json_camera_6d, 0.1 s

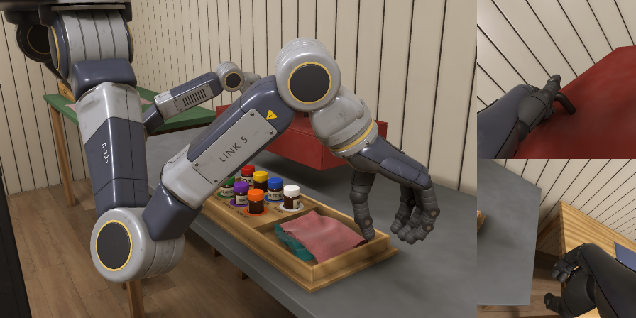R 189 89 571, 3 95 32, 98 -9 15, 26, tips 15 26 124, 21 67 125, 4 68 126, -12 68 121, -28 70 109. L 171 -117 1246, 48 79 39, -79 58 -21, 0, tips 59 -99 79, 22 -53 78, 5 -53 80, -12 -50 76, -30 -52 78. Base. Camera 474, -4 -95 -32
{"right": {"position": [0.189, 0.089, 0.571], "rotation": [-0.170, -0.311, 0.935, 0.985, -0.087, 0.150], "gripper": 0.026, "thumb": [0.015, 0.026, 0.124], "index": [0.021, 0.067, 0.125], "middle": [0.004, 0.068, 0.126], "ring": [-0.012, 0.068, 0.121], "little": [-0.028, 0.070, 0.109]}, "left": {"position": [0.171, -0.117, 1.246], "rotation": [0.393, 0.207, -0.896, -0.785, 0.582, -0.210], "gripper": 0.000, "thumb": [0.059, -0.099, 0.079], "index": [0.022, -0.053, 0.078], "middle": [0.005, -0.053, 0.080], "ring": [-0.012, -0.050, 0.076], "little": [-0.030, -0.052, 0.078]}, "base": [0.000, 0.000, 0.000]}

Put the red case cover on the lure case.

{"right": {"position": [0.189, 0.089, 0.571], "rotation": [-0.170, -0.312, 0.935, 0.985, -0.089, 0.150], "gripper": 0.026, "thumb": [0.015, 0.026, 0.124], "index": [0.021, 0.067, 0.125], "middle": [0.004, 0.068, 0.125], "ring": [-0.012, 0.068, 0.122], "little": [-0.027, 0.070, 0.109]}, "left": {"position": [0.158, -0.102, 1.194], "rotation": [0.391, 0.213, -0.896, -0.789, 0.578, -0.207], "gripper": 0.000, "thumb": [0.059, -0.099, 0.079], "index": [0.023, -0.054, 0.078], "middle": [0.005, -0.053, 0.081], "ring": [-0.012, -0.050, 0.076], "little": [-0.030, -0.052, 0.078]}, "base": [0.000, 0.000, 0.000]}
